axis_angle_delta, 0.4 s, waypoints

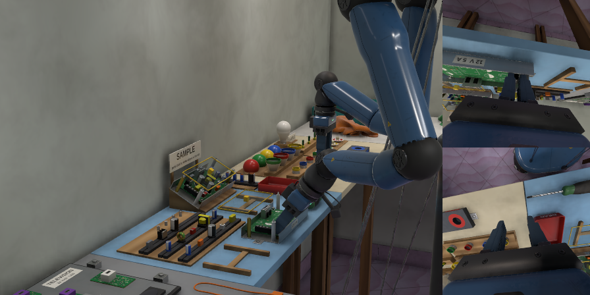R 366 -304 117, 0 0 -100, -9 100 0, 46. L 297 175 34, 58 9 -81, -9 99 5, 11. Base. Camera -392 1637 650, 49 -84 -24, -86 -50 -1

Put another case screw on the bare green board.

right position: -0.3 0.8 -0.2; rotation: 0.01 0.00 -1.00 5.3
left position: 0.0 -0.2 2.9; rotation: 0.98 0.07 0.20 0.2; gripper: 1.2
base: 0.0 0.0 0.0
